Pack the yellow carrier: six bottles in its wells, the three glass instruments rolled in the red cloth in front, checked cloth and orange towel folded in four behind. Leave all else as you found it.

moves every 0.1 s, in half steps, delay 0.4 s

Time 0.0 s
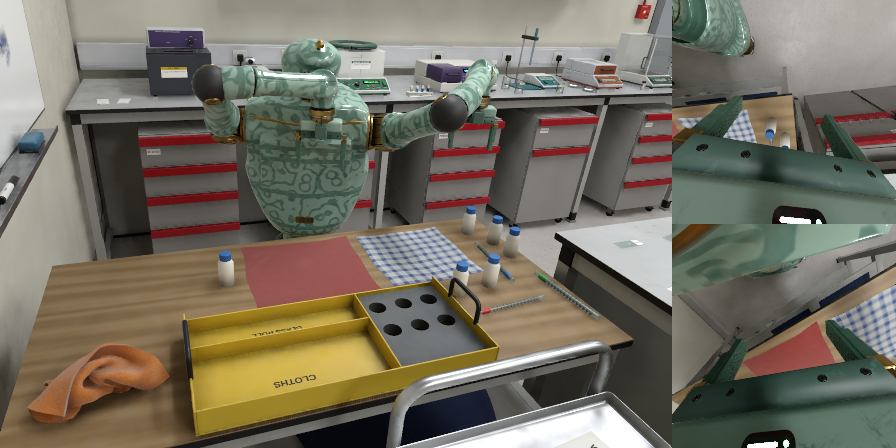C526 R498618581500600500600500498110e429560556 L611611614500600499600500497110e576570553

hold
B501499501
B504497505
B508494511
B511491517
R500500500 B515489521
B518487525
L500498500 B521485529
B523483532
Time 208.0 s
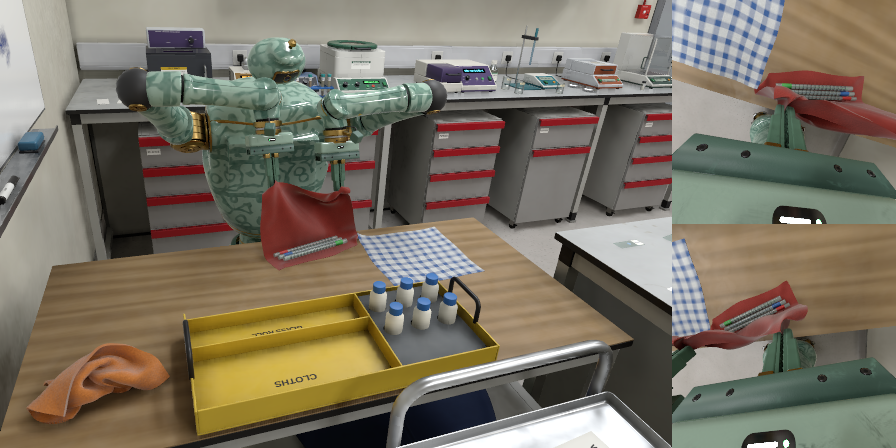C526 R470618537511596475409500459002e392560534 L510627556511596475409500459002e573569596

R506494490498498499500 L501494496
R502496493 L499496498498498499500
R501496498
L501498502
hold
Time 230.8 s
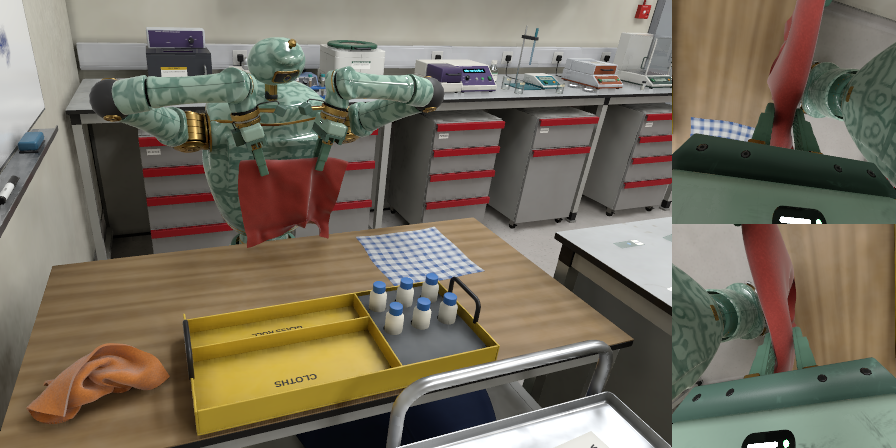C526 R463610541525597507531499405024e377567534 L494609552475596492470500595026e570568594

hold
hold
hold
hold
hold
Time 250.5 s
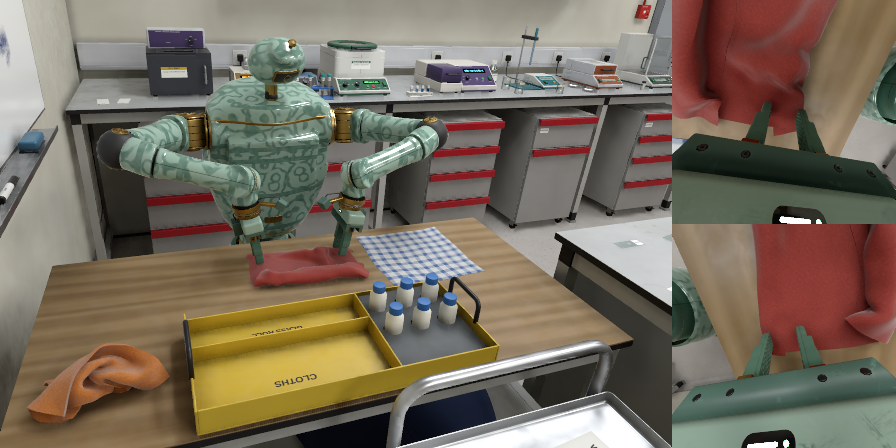C526 R461663524516598506532500405034e381593524 L511663538484599494469500595034e575594587

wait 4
R501504502
R501504502502500501500 L498506501498500501500
hold
R500506500
hold
L500506500
hold
hold
hold
R500506500500500500500
hold
hold
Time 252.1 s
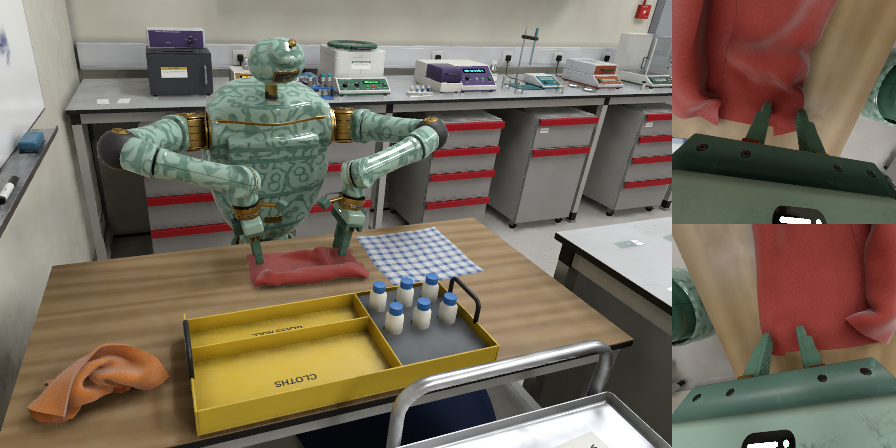C526 R461663524516599507532501405034e381593524 L511663538484598493469501595034e575594587

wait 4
R500506500500500500494 L500506500499500498494
R501506498 L501506498
R501504496500500500494 L501506496500500500494
R503506495 L502506493
R503506495500500500494 L502506493500500500496
R502504493 L502506493
R500506494500500500495 L502506493498500501494
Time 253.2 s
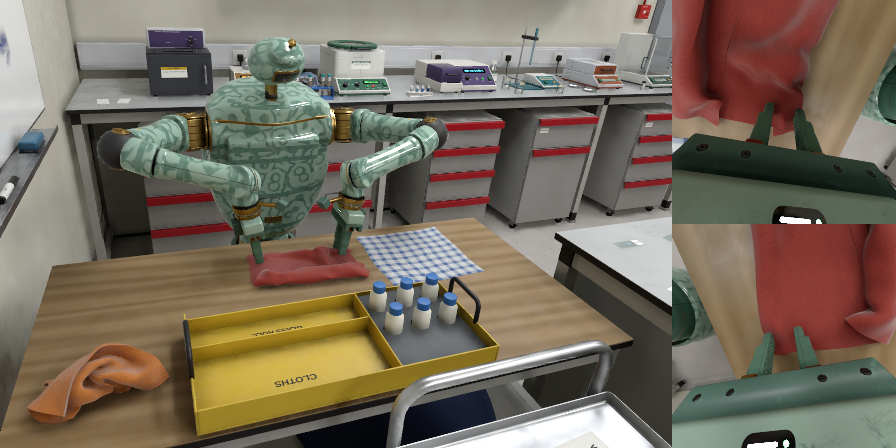C526 R461663524516599506532501405024e381593524 L511663538484599494469501595023e575594587

R500506494 L502506493
R502506493499500498495 L503506495500500500496
R502506493 L502506493
R500506494500500500497 L502506493500500500497
R502506493 L502506493
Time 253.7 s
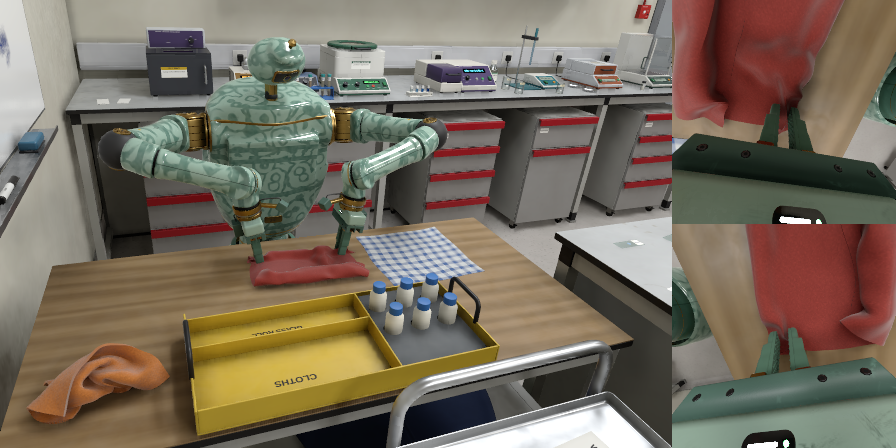C526 R461663523516599507532501405014e381593524 L512663536484598493468501595013e575594587

R502506493500500500497 L502506493500500500497
L502506493
R501506496
R501506496500500500504
hold
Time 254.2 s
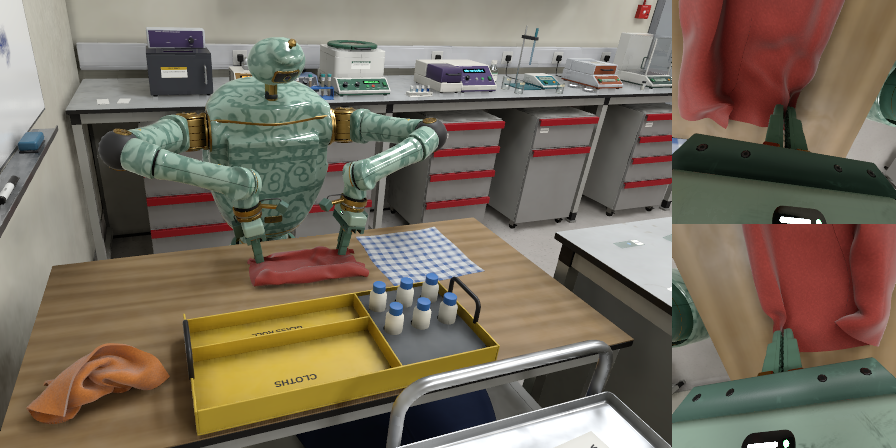C526 R462663521516598507532501405002e382593524 L512663535484598494468501595003e574594587

L501506498498500499504
hold
L499506498500500500500
hold
hold
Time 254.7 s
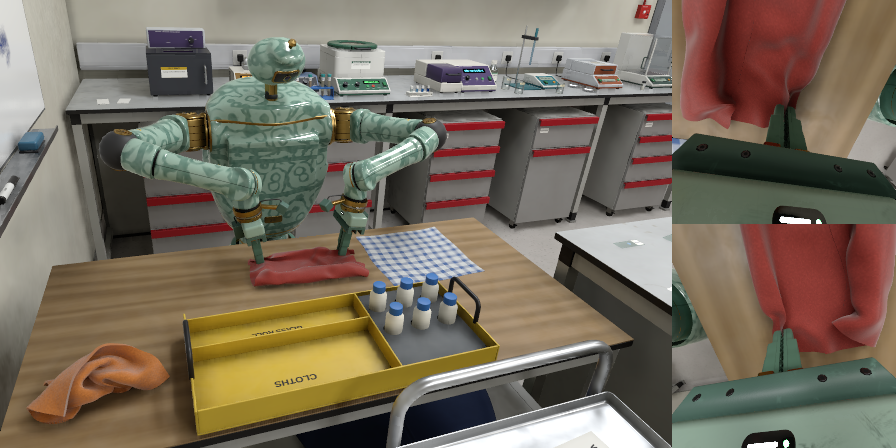C526 R462663520516598507532501405002e382593524 L512663535484598494468501595003e574594586

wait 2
R501496496 L501494496
R502486491 L502484491
R503472487498500501500 L503470489
R502462485 L505462488
R505460480 L504460484501500502500
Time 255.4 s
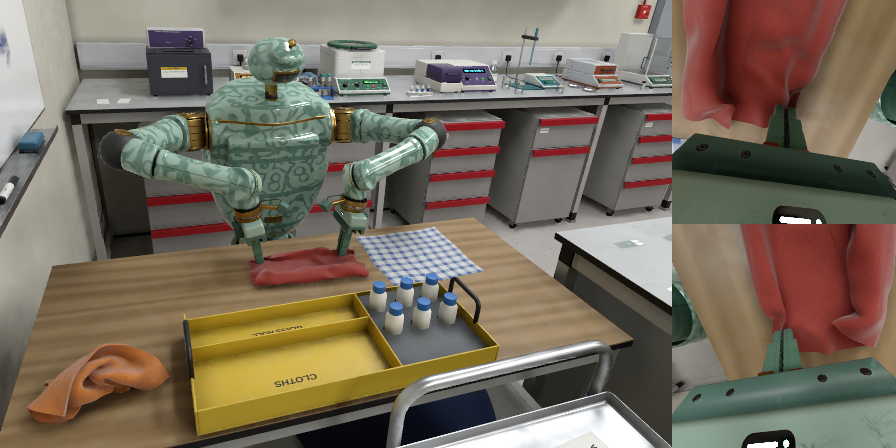C526 R462663520516598507532501405002e382593524 L513663534484599493468501595004e574594586

R507462478 L505462480
R508466475 L508466475
R507468473 L509468473
R506470469 L509470471
R506472469 L509472471
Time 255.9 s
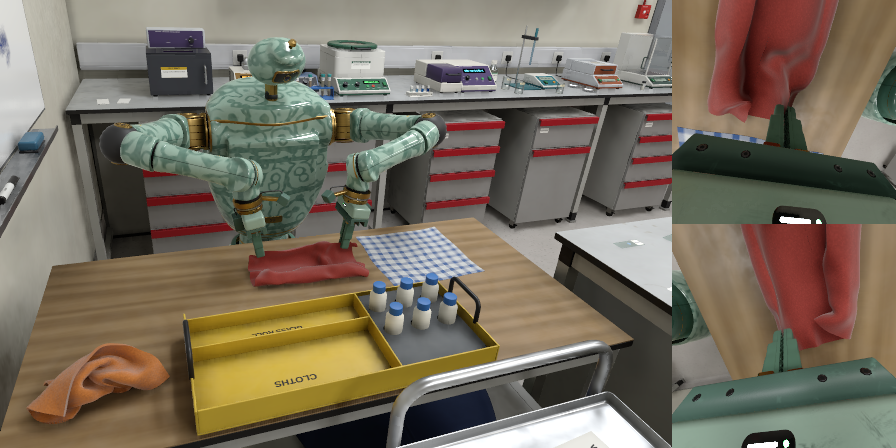C526 R463655516516599506532500405002e383590524 L514655531483598494468501595004e573591586

R508476467 L510476466
R509480464 L512480466
R511486462 L513486463
R511490462 L513490462
R510494460498500499500 L515496461
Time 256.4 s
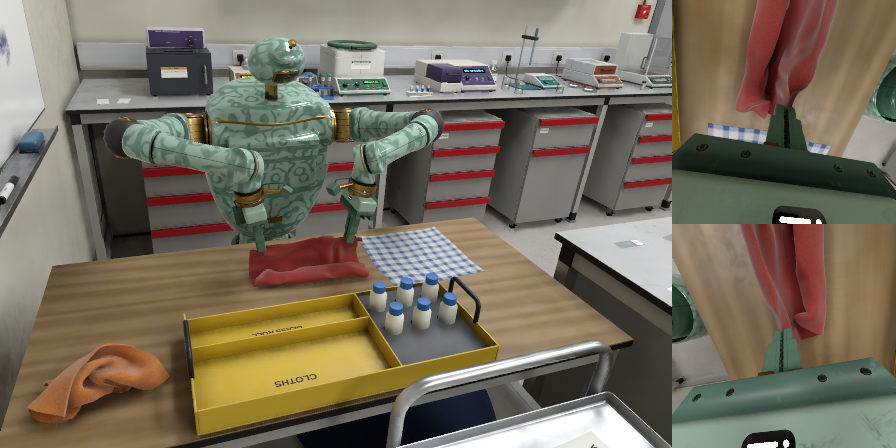C526 R465647508516599506532501405002e386586524 L516647523483598494468500595004e570587584

R512500460 L513500462
R510506460 L513506462
R511512462 L513512462
R509516463 L511518464
R510522466 L512522468
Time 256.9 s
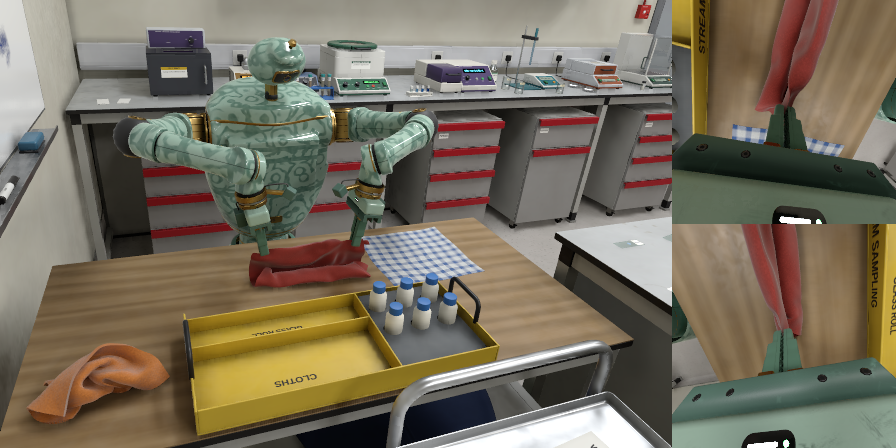C526 R468645497516599505532500405002e391585523 L520644513483598494468500595004e565586580

R507528471 L511528472
R506532476 L508532477
R503530481 L506530482
R503526487 L503524489
R502518491 L502518493
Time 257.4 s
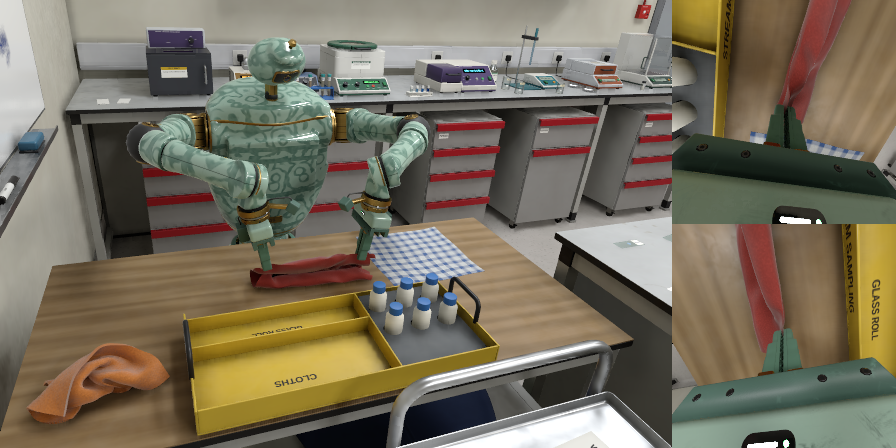C526 R471649488516599505532500405002e399588522 L523648503483598494468500595004e559589574

R501512496 L501512496
L499506498
L500502500
hold
hold
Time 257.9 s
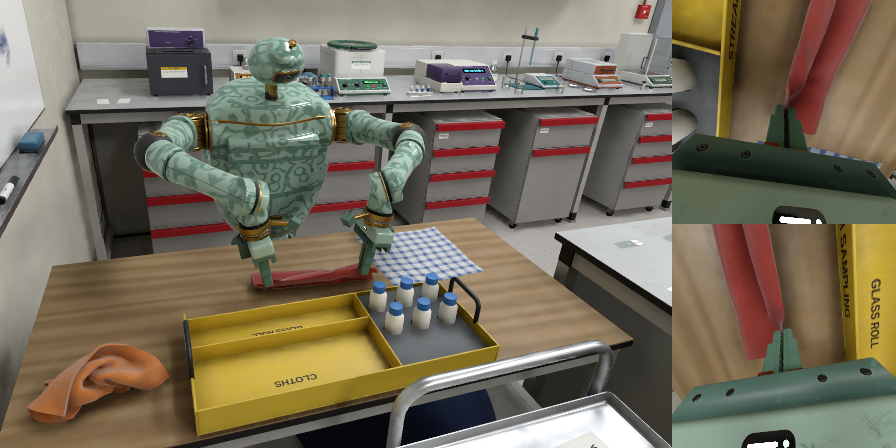C526 R472656483516599505532500405002e402593521 L524655499483598494468500595004e556594571

R499504498 L500502500
R501508498 L499508498
R501514496 L501514496501502498500
R501516496502502499500 L503514495
R501514496 L501514498
R503512495500500500500 L501512498
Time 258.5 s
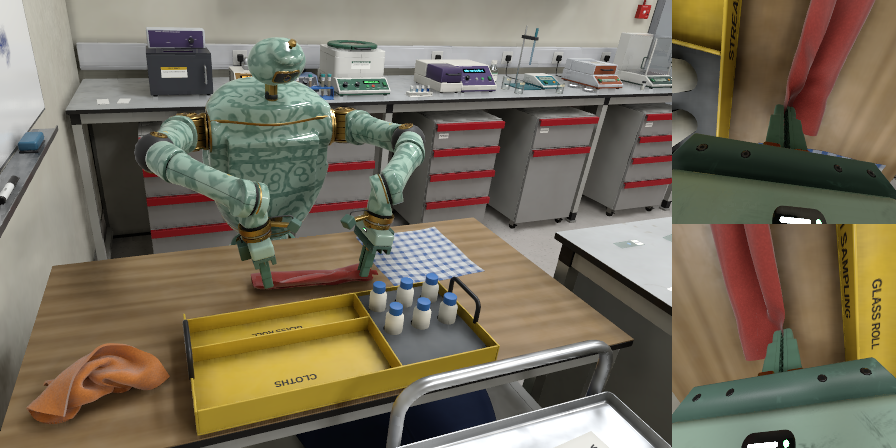C526 R472657483516599505532499405002e403593521 L524656498483598494468500595004e556595571

R501508498 L501508498
R499506498 L499504498
L500502500
hold
hold
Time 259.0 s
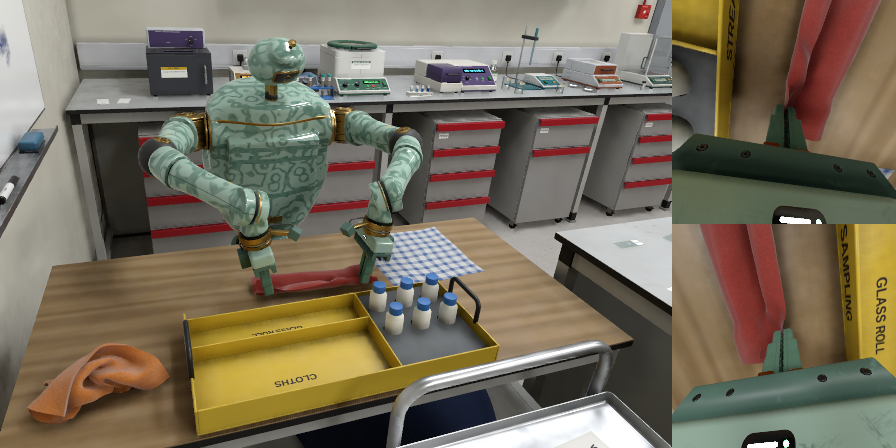C526 R472661482517598506531500405002e405596521 L524660497484599495469500595004e554597569

hold
R501498502500500500514 L498500501500500500512
hold
hold
L501498502
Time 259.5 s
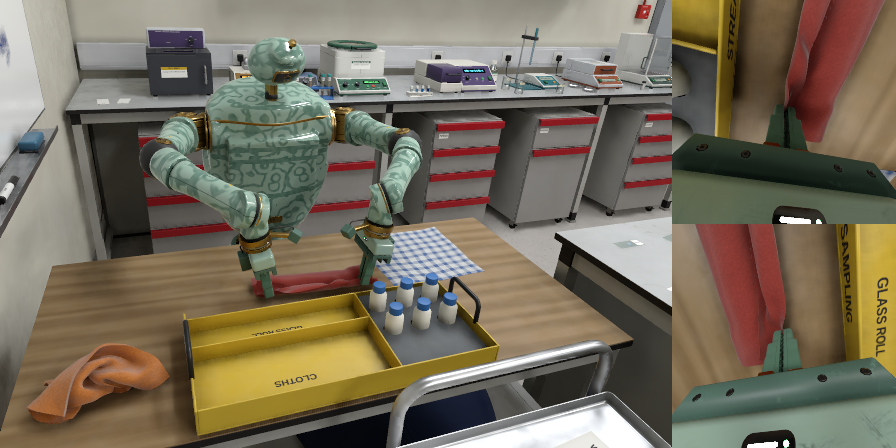C526 R472662481516598506531500405002e405597521 L525661497484599495469500595004e554597569

hold
hold
hold
R502498491 L502498491
R505498480 L508498481
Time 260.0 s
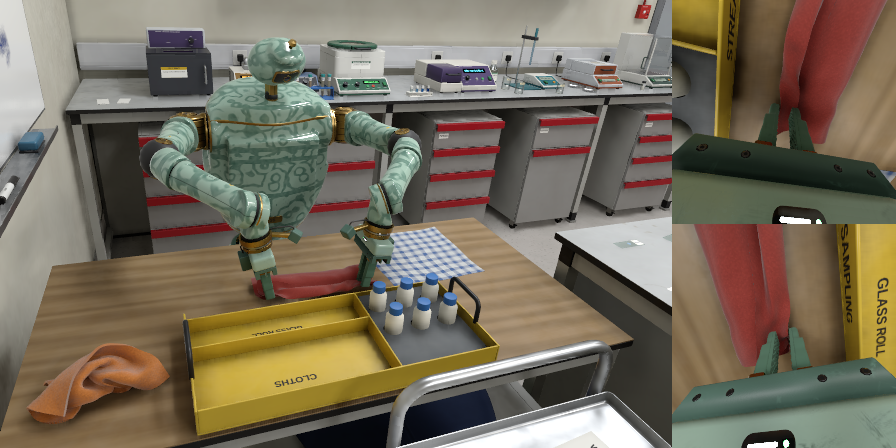C526 R473662481516598506531500405016e405597521 L524661497484599495469500595016e554598569

R509498471 L509496473
R510494466 L510492468501498502500
R509482471 L508480475
R508470481500500500507 L504468484498500501508
R506462498499500498500 L495460497498500501500
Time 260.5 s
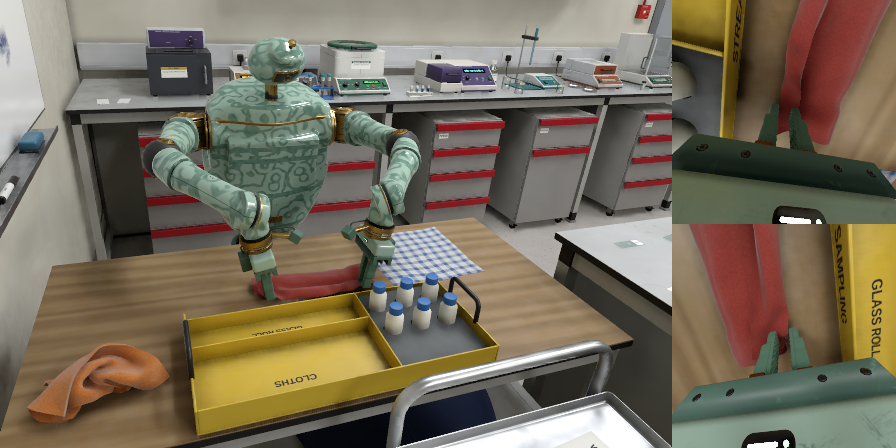C526 R473661479516598506532500405016e407597521 L525661495484599495469500595016e551598568

R505460511499500496510 L487462507499500502509
R503462520501500496500 L481464513499500502500
R505464526501500496509 L477466516497500505510
R504466530501500496500 L478466518497500505500
R504466530501500496510 L478466518499500504509
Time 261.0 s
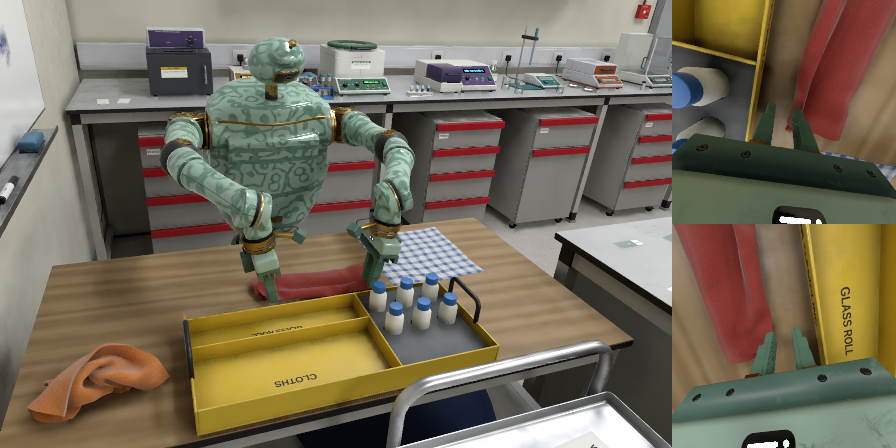C526 R475656473517598506532501405023e416596523 L526655489483598495468500595024e544597565

R503466528503500495500 L478466518499500504500
R503466528503500495506 L478468518500500506506
R505472526 L479470516500500506500
R503476520501500498500 L483476515499500504500
R502482516501500498500 L488484511
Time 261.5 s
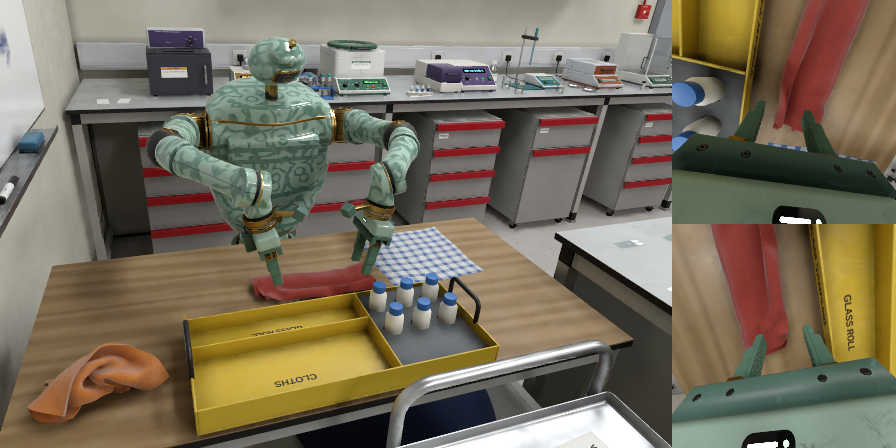C526 R477647480521598507532500405052e408590522 L521646493480598493468500595052e550591568

R501488512501500498500 L491488506
L495492503
R499496502499500498503 L499496502500500500503
L501498502
R501498502500500500500
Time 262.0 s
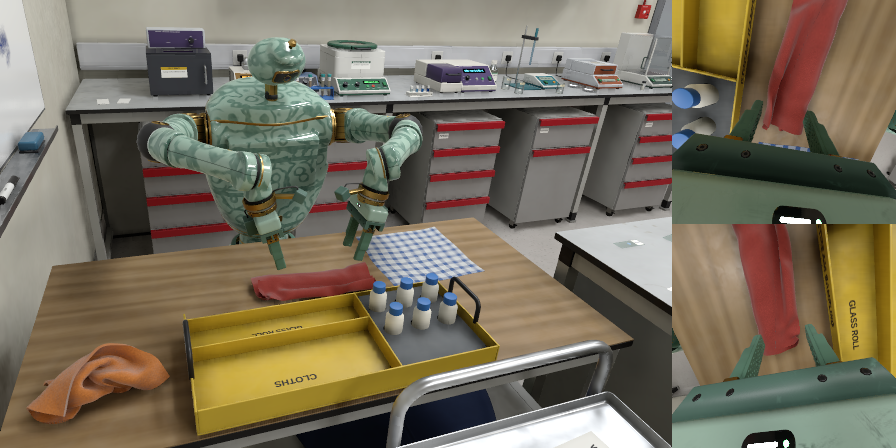C526 R477640485524597508531500405058e404587523 L517640497476597492468500595058e553588570

hold
hold
hold
R500506506 L495506505
R500516515500502500500 L490516511498502501500
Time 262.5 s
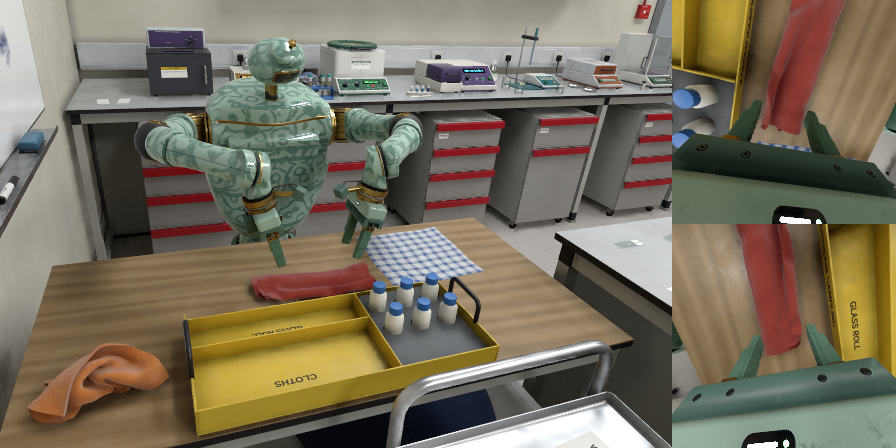C526 R477640486525597508531500405061e403587523 L516639497476597492468500595061e553587571

R499526521 L488526516
R499530527500502500503 L487530520500504500503
R499532527500502500500 L485532522
R499532527500502500500 L485534521501502502500
R500534525500502500500 L486534518501502502500
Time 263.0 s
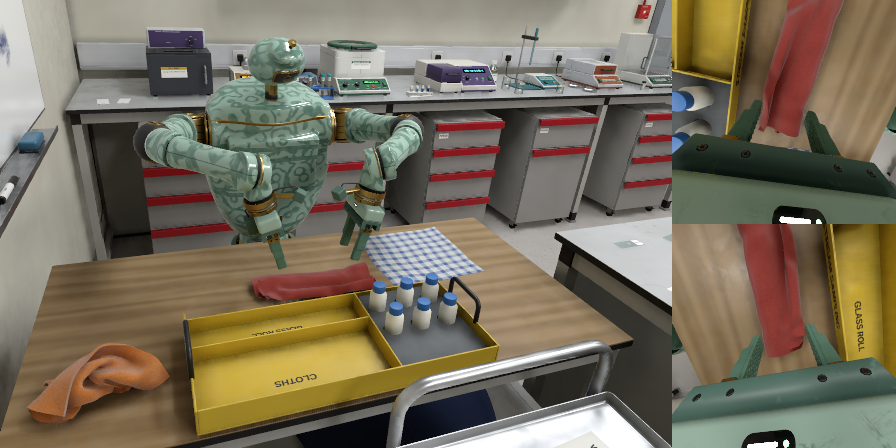C526 R478642488525597508531500405061e403587522 L515641499476597492469500595061e554588571

R499536521500502500500 L488538516500504500500
R499538513500502500500 L492538510
R500538508 L496540507
R499534504 L499536504
R499530502 L501528502
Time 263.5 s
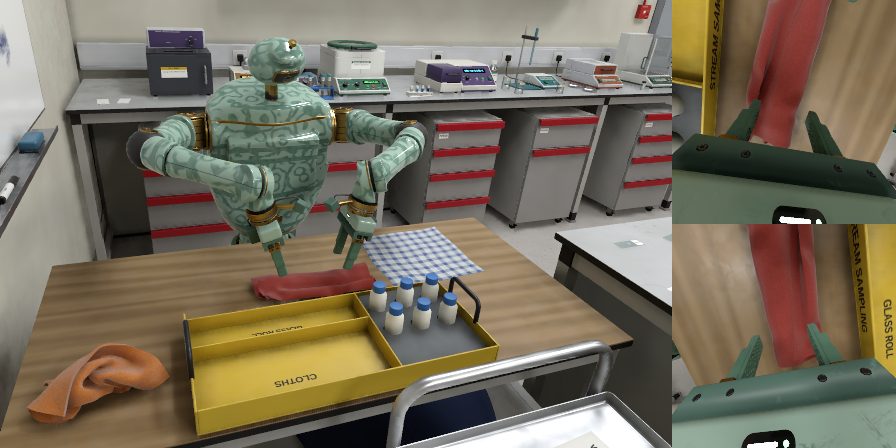C526 R478651494525597508529500404064e398591522 L511651504475596493471500596064e558593572

R498520501 L501520502
R500514500 L501512502
L501506502
hold
hold
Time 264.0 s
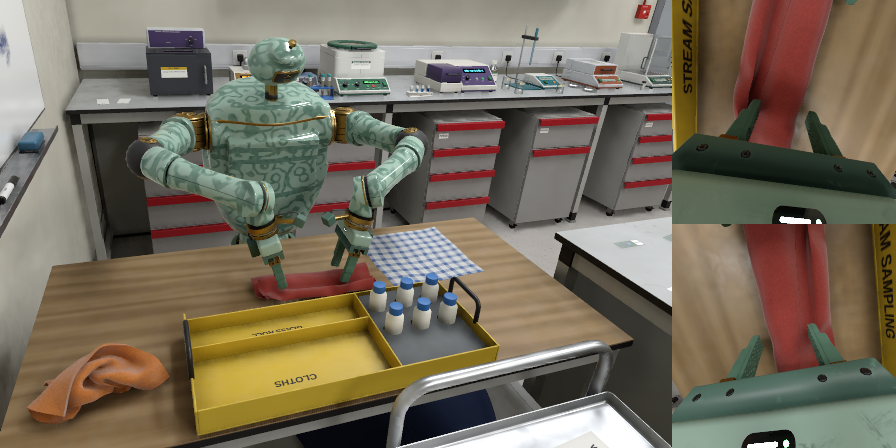C526 R477661496525597508528500404064e398597521 L510660505475597493472500596064e559598572

L498498501
R501500502500500500496 L498498501500500500496
R501502502 L499502498
R501506502 L501506496500498500500
hold
hold
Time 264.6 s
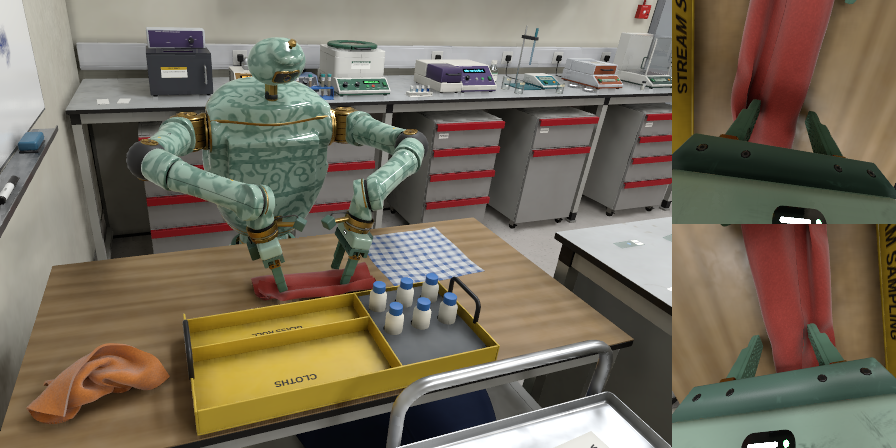C526 R478662495525597508528500404064e398598521 L510661505475596493472500596064e559599572

hold
hold
R498500501500500500496 L500498500500500500496
hold
R501500502500500500496 L501500502500500500496
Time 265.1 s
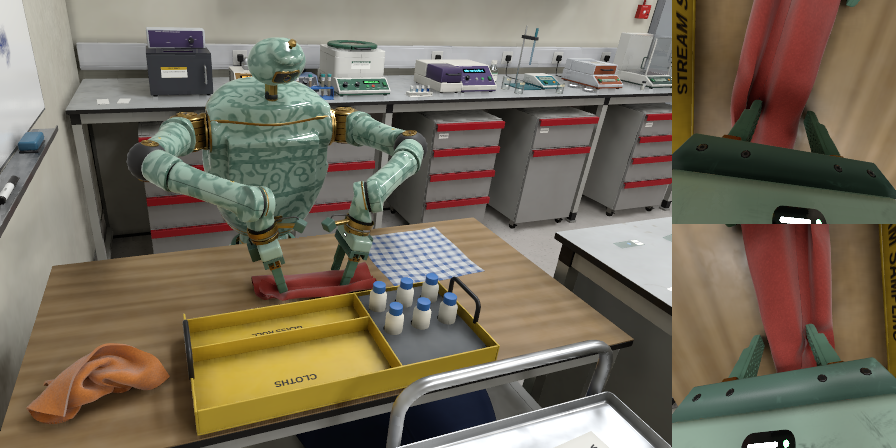C526 R478663496525597508528500404060e398598521 L510662504475596493471500596060e558599572

R501500502500500500496
R501498502500500500496 L501498502500500500496
R499498502500500500496 L498498501
R499498502500500500496 L498498501500500500496
R500500500500500500496
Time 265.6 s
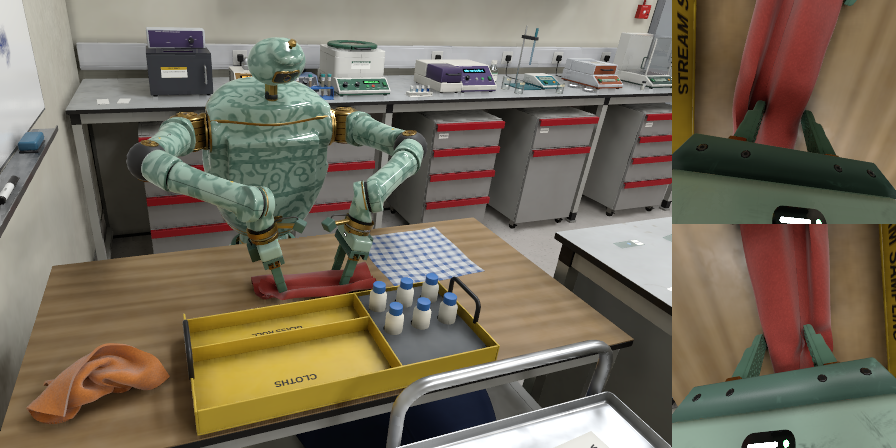C526 R478663495525597508528500404054e398598521 L511662504475596493471500596052e558599572

R500500500500500500496 L501498502499500498496
R501500502500500500496
R499498502500500500496 L498500501500500500496
R499498502500500500496
R500498500500500500496 L501498502500500500496
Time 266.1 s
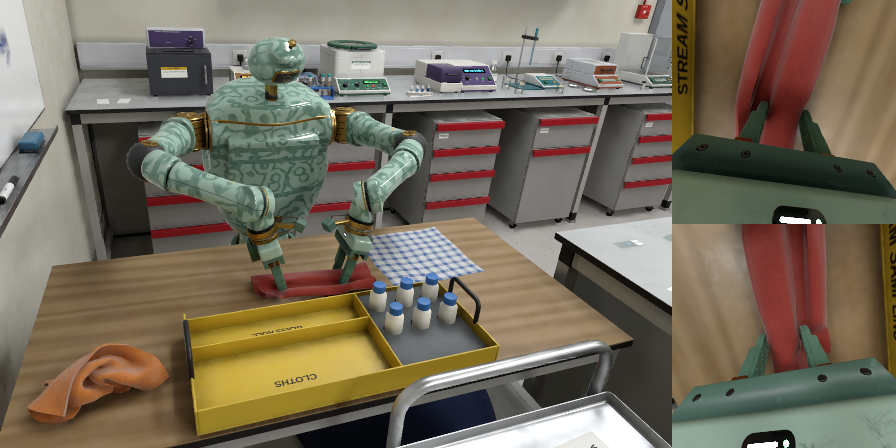C526 R478663496525597507528500404044e398598521 L510662504475596493471500596044e558599572

R500500500500500500496 L501498502
R501500502500500500496 L501498502500500500496
R501500502500500500496
L500500500500500500496
R499500502500500500496
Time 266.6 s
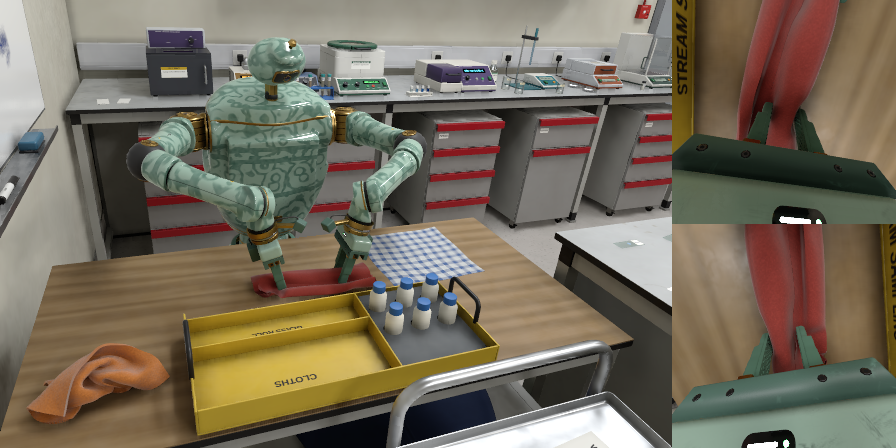C526 R478663496525597507528500404034e398598521 L510662504475597493471500596032e558599572

R499500502
R499500502500500500496
L500500500498498501496
hold
R501500502500498500496
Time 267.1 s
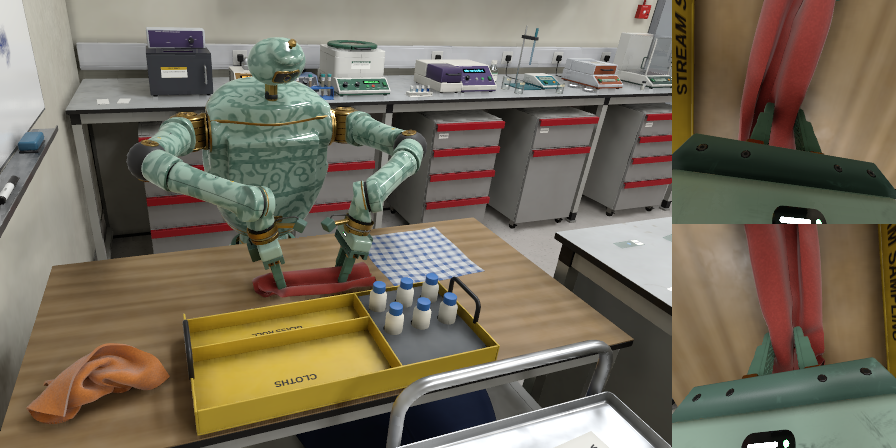C526 R478663495525597507528500404027e398598521 L510662504475597493472500596028e558599572

hold
L500500500500500500496
hold
hold
hold
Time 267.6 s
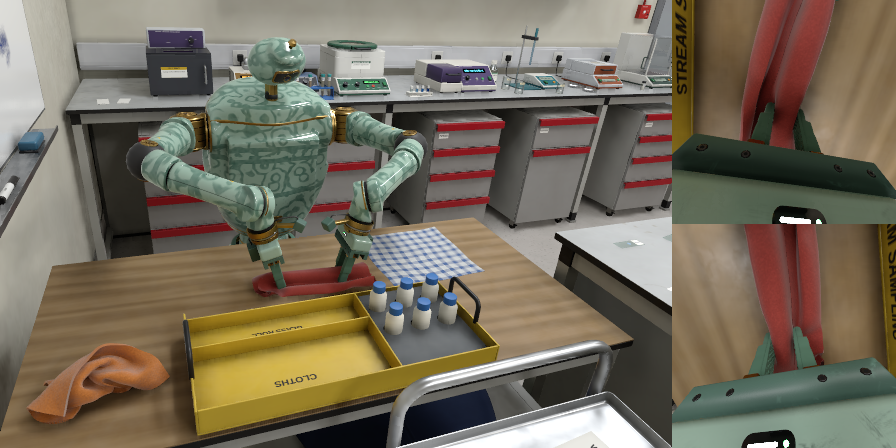C526 R478663495525597507528499404025e398598521 L510662504475596493472500596026e558599572

hold
R501486502 L500486500499498498500
R501470502 L500470500
R499454502 L499454502498498501500
R499448504500496500500 L497444505499496502500
R498444509 L497442511
R496446516502494499500 L494444518500496500500
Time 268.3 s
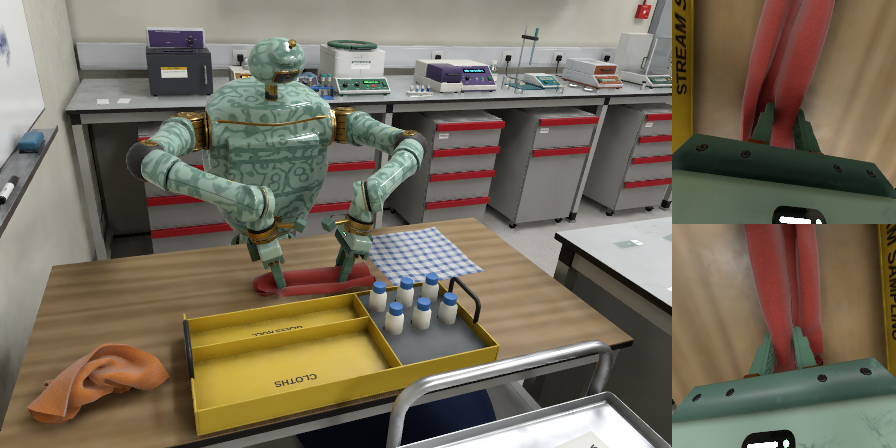C526 R478662495525597507528499404025e398598521 L511662504475597493472500596026e558599572

R493450522502494499500 L490446525500496500500
R491452527 L489448530500496500500
R492454531501494502500 L488450532500496500500
R491454529 L488452532501496502500
R493460527500494500500e491474506 L489458528501496502500
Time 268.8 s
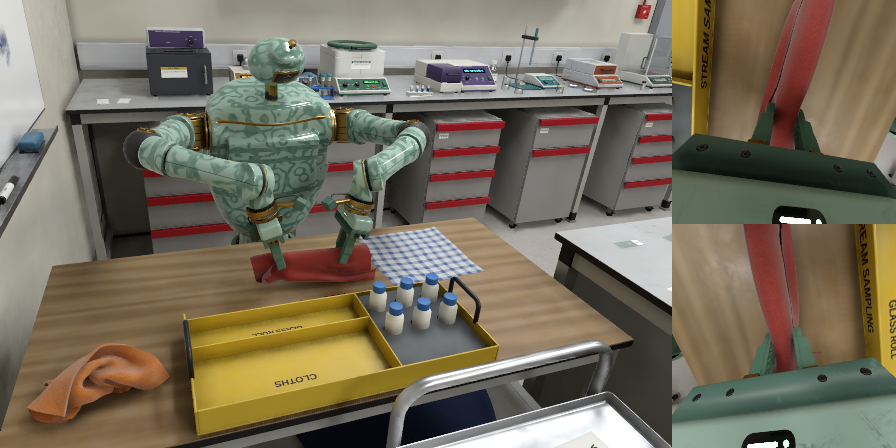C526 R477649497525597507530499405025e396591522 L510649506475597492469500595026e560592574

R493468522e489478507 L492466523
R496476518502496499500e495482505 L492474517498498501500
R497484513e497490503 L495480512
R500492506 L495488505500498500500
hold
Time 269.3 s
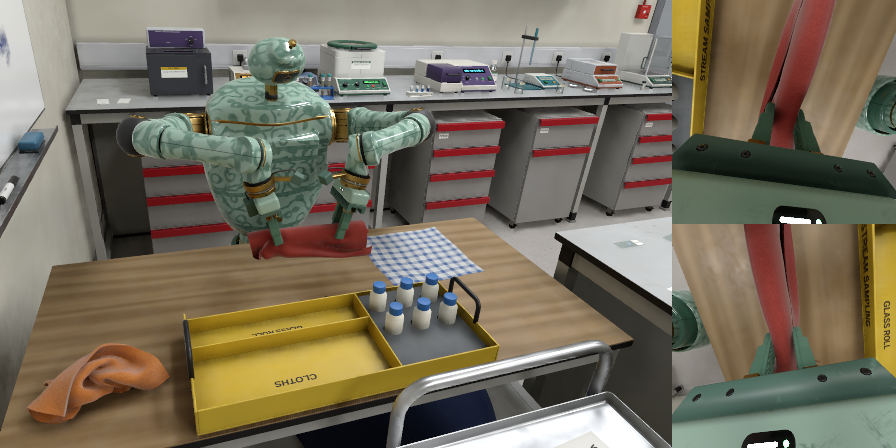C526 R475637503524597508533499406025e392584524 L507637514476597492466500594026e563585578

L498496501
R501500504
hold
hold
hold
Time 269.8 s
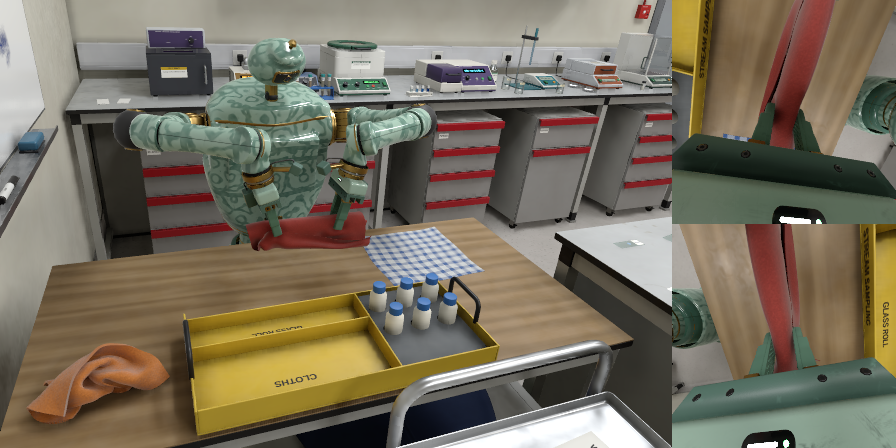C526 R474634505524597509534500406025e391581524 L507633517476597491465500594026e564583579

hold
hold
hold
hold
hold
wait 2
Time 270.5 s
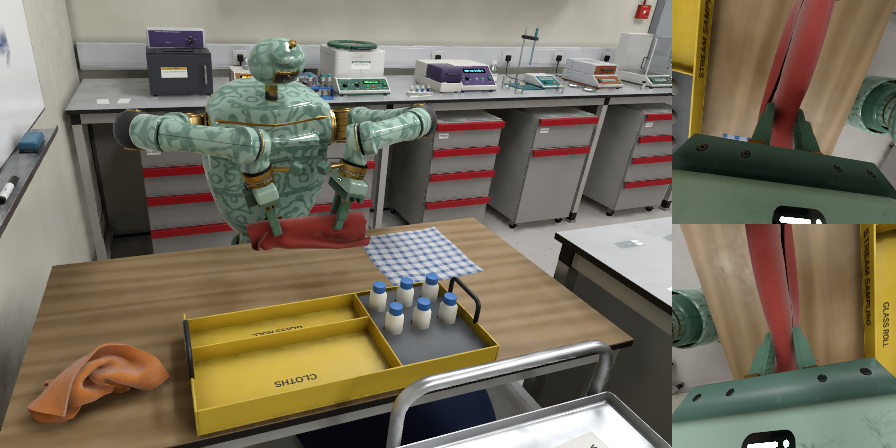C526 R474634506524597509534500406025e391581524 L507633517476597492465500594026e564582579

hold
hold
hold
hold
hold
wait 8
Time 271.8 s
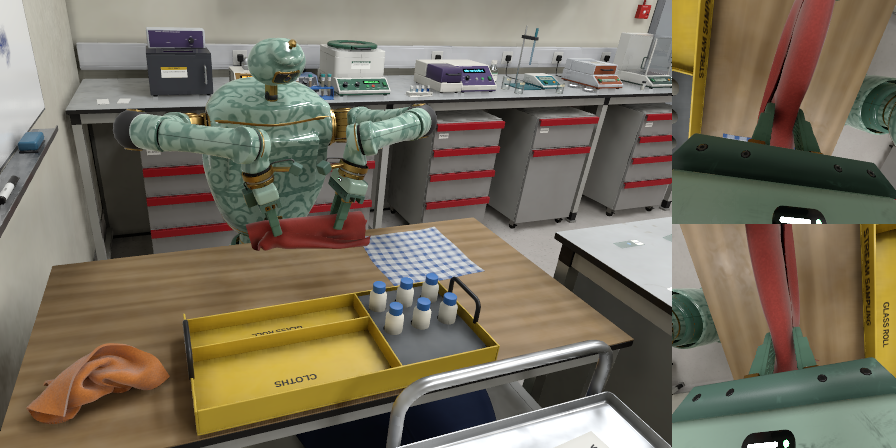C526 R474634506524597509534500406025e391581524 L507633517476597492465500594026e564582579

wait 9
B502499500
B503497500
B504496500
B505496500
B506496500
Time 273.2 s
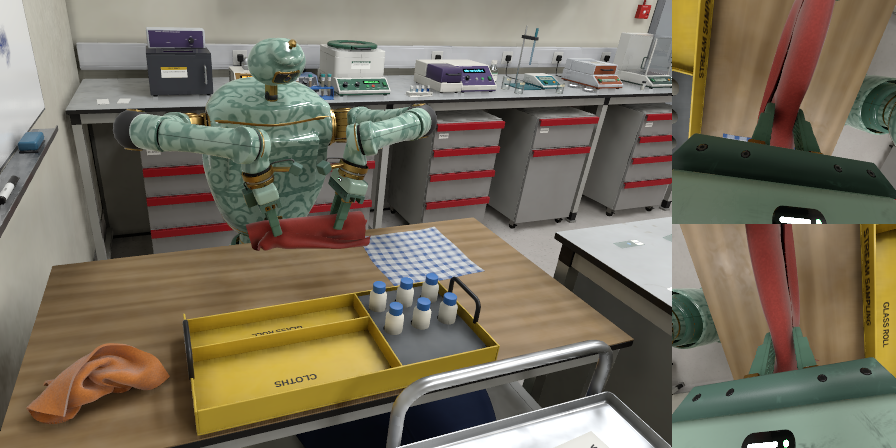C526 R474634506524597509534500406025e391581524 L507633517476597492465500594026e564582579

B507495500
B508494500
B508493500
B508493500
B508493501
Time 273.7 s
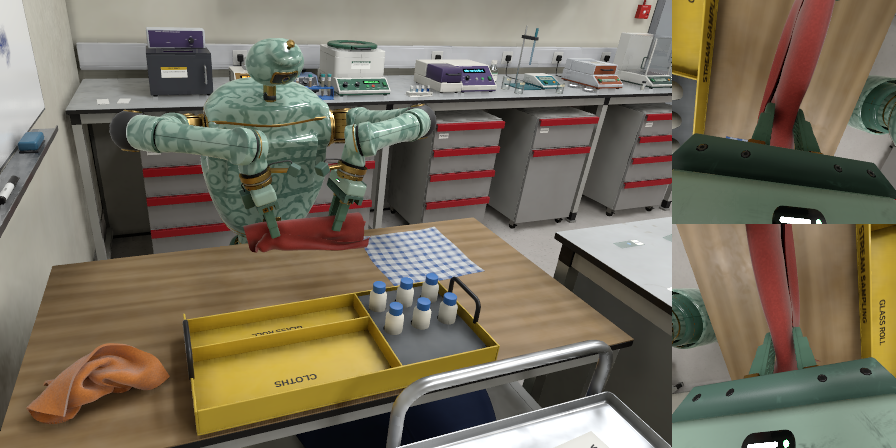C526 R473634503524597509534500406025e390581522 L506633514476597491465500594026e563582577

B508494501
B508494500
B507494500
B506495500
L498498501 B505496500
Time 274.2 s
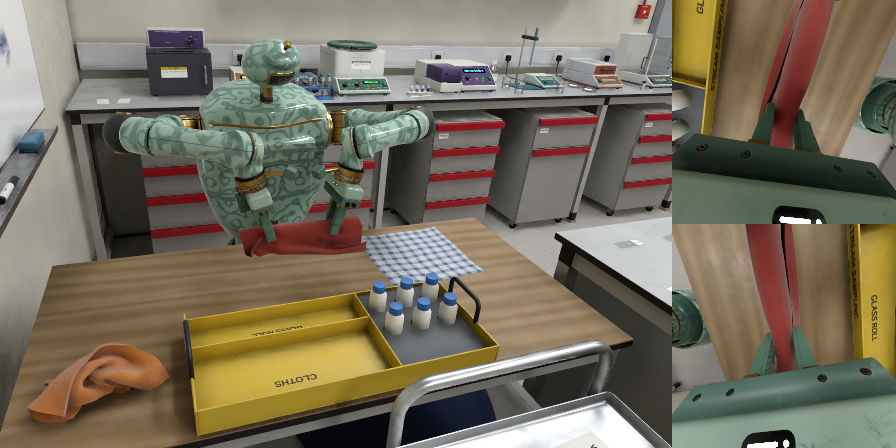C526 R471634498524597509534500406025e388581517 L504633509476597491465500594026e561582572

B505496500
hold
B502498500
hold
B501499500
